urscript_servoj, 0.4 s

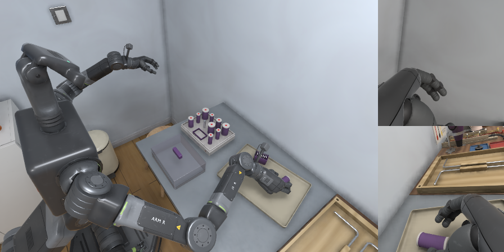R joints 60 44 -48 77 5 -77 139, 691 -463 57, 76 -6 -65, -9 -100 -1, 41, tips 15 19 124, 24 75 126, 6 75 125, -10 40 66, -21 39 60. L joints 39 64 -12 115 44 -64 100, 583 363 222, 62 -53 -58, -65 -76 0, 45, tips 15 -17 124, 24 -77 125, 6 -77 125, -10 -40 66, -21 -39 59. Torso joints 189. Base. Camera 118 -588 823, 42 56 -71, 80 -59 0
servoj([1.0434, 0.7686, -0.8390, 1.3443, 0.0822, -1.3379, 2.4266]) # right
rq_move(145) # right
set_thumb([0.015, 0.019, 0.124]) # right
set_index([0.024, 0.075, 0.126]) # right
set_middle([0.006, 0.075, 0.125]) # right
set_ring([-0.010, 0.040, 0.066]) # right
set_little([-0.021, 0.039, 0.060]) # right
servoj([0.6878, 1.1139, -0.2028, 2.0082, 0.7606, -1.1178, 1.7434]) # left
rq_move(135) # left
set_thumb([0.015, -0.017, 0.124]) # left
set_index([0.024, -0.077, 0.125]) # left
set_middle([0.006, -0.077, 0.125]) # left
set_ring([-0.010, -0.040, 0.066]) # left
set_little([-0.021, -0.039, 0.059]) # left
set_torso([0.189])
set_base([0.000, 0.000, 0.0000])

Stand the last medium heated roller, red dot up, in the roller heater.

servoj([1.0270, 0.7553, -0.8433, 1.3239, 0.0566, -1.3256, 2.4488]) # right
rq_move(147) # right
set_thumb([0.015, 0.020, 0.124]) # right
set_index([0.024, 0.073, 0.126]) # right
set_middle([0.006, 0.074, 0.125]) # right
rq_move(136) # left
set_index([0.024, -0.076, 0.125]) # left
set_base([0.000, 0.000, 0.0003])
